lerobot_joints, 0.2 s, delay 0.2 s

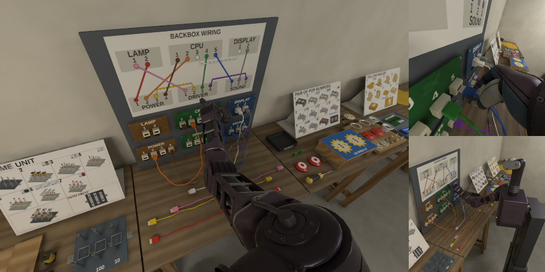R joints 44 16 31 60 -43 -65 83, 572 -543 1119, 48 -21 -85, -29 -96 8, 8, tips 15 24 104, 13 51 105, 6 38 53, -8 36 47, -18 35 43. Torso joints 901. Base. Head -40 43. Camera 115 -56 1628, 56 -47 -68, -64 -77 0
{"j1.pos": 43.9, "j2.pos": 16.1, "j3.pos": 30.8, "j4.pos": 60.1, "j5.pos": -43.0, "j6.pos": -65.2, "j7.pos": 83.4, "grip.pos": 11, "thumb_x.pos": 14.8, "thumb_y.pos": 23.8, "thumb_z.pos": 104.4, "index_x.pos": 13.0, "index_y.pos": 51.4, "index_z.pos": 105.1, "middle_x.pos": 5.9, "middle_y.pos": 38.4, "middle_z.pos": 52.9, "ring_x.pos": -8.5, "ring_y.pos": 36.3, "ring_z.pos": 47.0, "little_x.pos": -18.4, "little_y.pos": 35.4, "little_z.pos": 43.0, "t1.pos": 901.3, "forward.pos": 0.0, "left.pos": 0.0, "turn_left.pos": 0.0, "pan.pos": -39.9, "tilt.pos": 43.1}

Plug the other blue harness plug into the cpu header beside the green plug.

{"j1.pos": 44.9, "j2.pos": 16.6, "j3.pos": 30.5, "j4.pos": 57.7, "j5.pos": -43.4, "j6.pos": -63.8, "j7.pos": 84.7, "grip.pos": 0, "thumb_x.pos": 14.8, "thumb_y.pos": 34.4, "thumb_z.pos": 101.5, "index_x.pos": 15.2, "index_y.pos": 40.8, "index_z.pos": 102.0, "middle_x.pos": 5.9, "middle_y.pos": 38.4, "middle_z.pos": 53.0, "ring_x.pos": -8.6, "ring_y.pos": 36.5, "ring_z.pos": 46.9, "little_x.pos": -18.1, "little_y.pos": 35.4, "little_z.pos": 43.0, "t1.pos": 901.3, "forward.pos": 0.0, "left.pos": -0.1, "turn_left.pos": 0.0, "pan.pos": -39.9, "tilt.pos": 43.1}
